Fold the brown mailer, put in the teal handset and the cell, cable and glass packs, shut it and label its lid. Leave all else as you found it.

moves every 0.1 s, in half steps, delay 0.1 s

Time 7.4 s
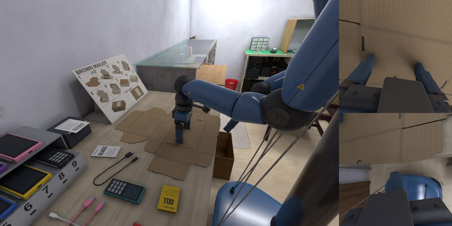C531 R564618402441579484516531594000e668533423 L513612389499600501537499593094e565547329

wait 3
R500498500
hold
hold
R493496500
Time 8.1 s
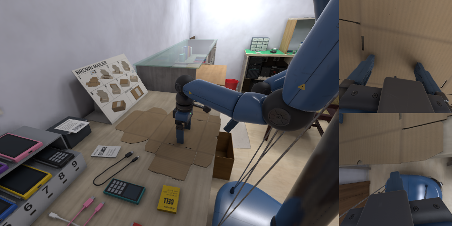C531 R564618402441579484516531594000e668533423 L513612389499600501537499593094e565547329

R487494501
R483496503
R484498506
R487496506
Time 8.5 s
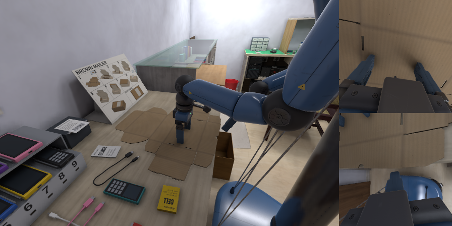C531 R561617403441579484516531594000e666534420 L513612389499600501537499593094e565547329

R492492502
R497488501
R499484502
R496482502
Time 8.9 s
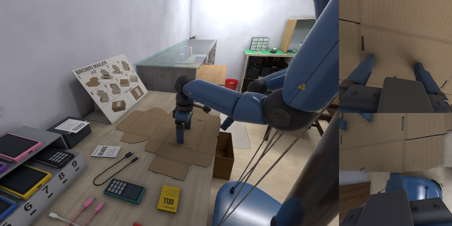C531 R560615403441579484516531594000e667534419 L513612389499600501537499593094e565547329

R493480503
R489476505
R485472505
R481472504
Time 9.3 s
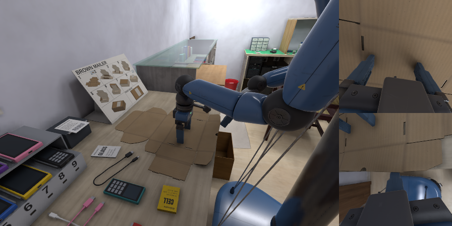C531 R559611404442580484516531594000e667534418 L513612390499600501537499593094e565547329

R476472503
R473476504 L503510495
R471478507
R475482510
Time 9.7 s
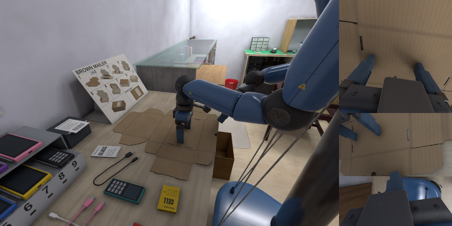C531 R554605406441579484516531594000e665535415 L513612390499600501537499593094e565547329

R477482509
R487488506
hold
hold
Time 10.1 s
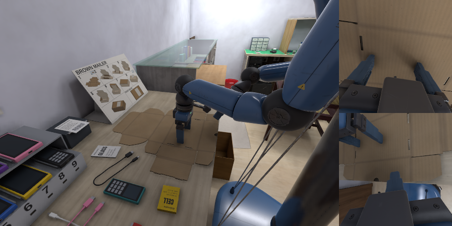C531 R551603407441579484516531594000e663536413 L513612390499600501537499593094e565547329

hold
R515504495500496500500
R530508491500492500500
R533512490500492500500
R530516491500494500500
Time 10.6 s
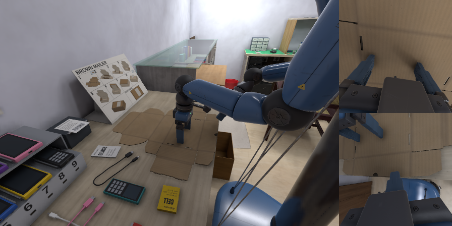C531 R555604406442579482513531594000e665535412 L513612390499600501537499593094e565547329

R522524493500496500500
R516532494
R507534497 L503510495
R501536498 L503512495
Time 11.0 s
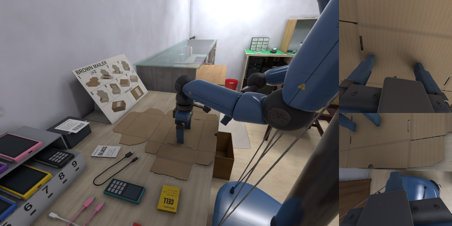C531 R560610404442579480510531594000e668533412 L513612390499600501537499593094e565547329

R500538500 L502514494
R500538500 L503516495
R497528501 L505516496
R497516501 L510516499
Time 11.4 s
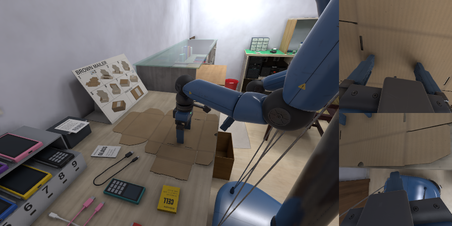C531 R560618404442579480510531594000e665535413 L513612390499600501537499593094e565547329

L517516504
L525516509
L528516512
L531516511
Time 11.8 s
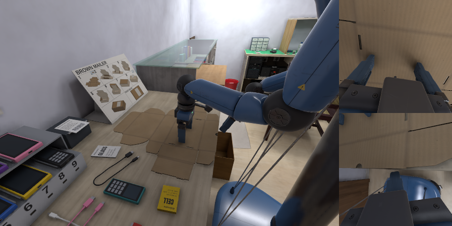C531 R560619404442579480510531594000e664535413 L516612391499600501537499593093e566547329

L528518509
L524518507
L517518504
L512518500
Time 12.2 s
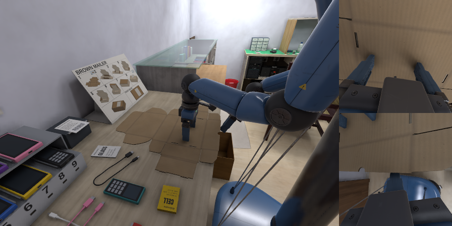C531 R560619404442579480510531594000e664535413 L520612393499600501537499593094e567547329

hold
hold
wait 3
R501502503
hold
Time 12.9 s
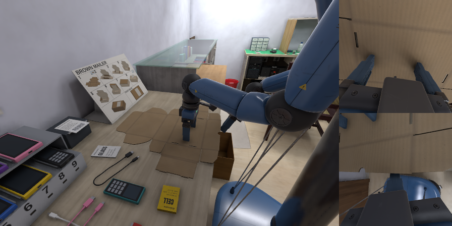C531 R560619404442579480510531594000e664535413 L520612393499600501537499593094e567547329

R499500502
hold
L510518499
L514516497
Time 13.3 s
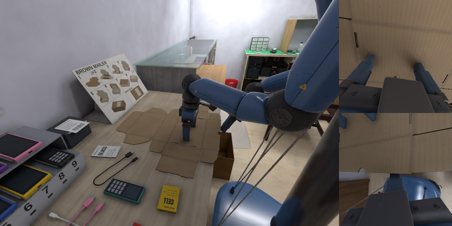C531 R560619404442579480510531594000e664535412 L520612393499600501537499593094e567547329

L520516494
L523516491
L521516490
L517516489
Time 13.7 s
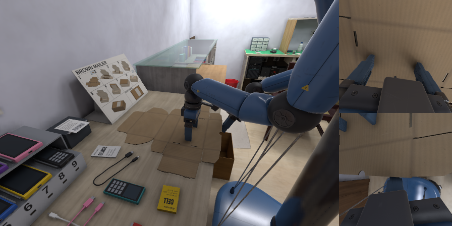C531 R560619404442579480510531594000e664535412 L522612393499600501537499593094e568548327

L512516489
hold
hold
R500490500
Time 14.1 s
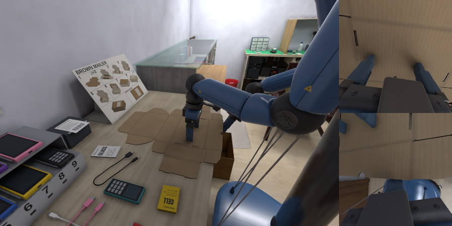C531 R560619404442579480510531594000e664535412 L523612392499600501537499593094e569548326

R500478500502498501500
R499472502
R497470501
R492468502
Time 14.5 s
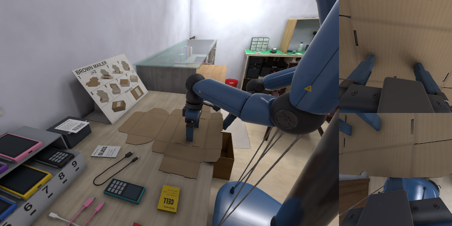C531 R560615405442579480509531595000e666534412 L523612392499600501537499593094e569548326

R484464502
R481466504
R481468504
R478470505
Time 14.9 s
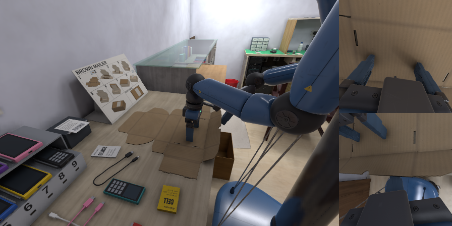C531 R558608405442579480510531595000e667534411 L523612392499600501537499593094e569548326

R477472506
R483482503
R492492502
hold
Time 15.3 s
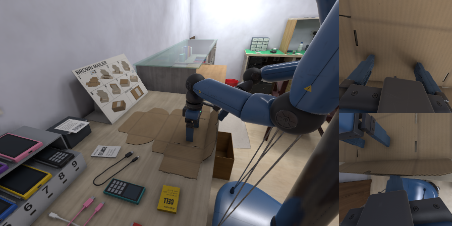C531 R555604406442579480509531595000e665535410 L523612392499600501537499593094e569548326

hold
R486490503
R475484505
R468484508
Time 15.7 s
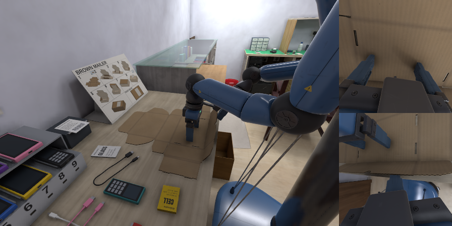C531 R553603406442579480509531595000e664535410 L523612392499600501537499593094e569548326

R466486511
R466492511
R465496510
R467502510
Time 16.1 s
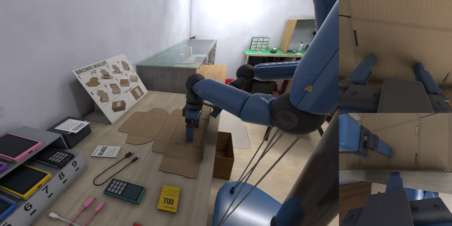C531 R547601408443579480509531595000e659538409 L523612392499600501537499593094e569548326

R471504507
R480506506
R485504505
R490502501
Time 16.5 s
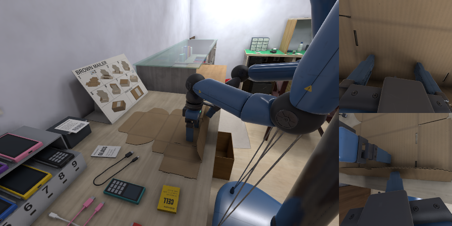C531 R542602410442579480509531595000e654541409 L523612392499600501537499593094e569548326

hold
hold
R505496496
R516494494
